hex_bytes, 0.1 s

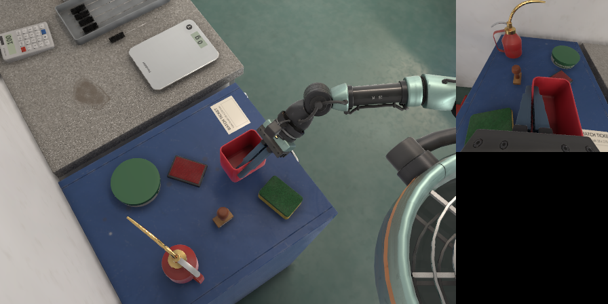R 36 920 350, -64 64 -42, -55 0 84, 3. Camera 1020, 0 92 40, 100 0 0

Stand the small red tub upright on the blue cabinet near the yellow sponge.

75D7FD811800800800F23
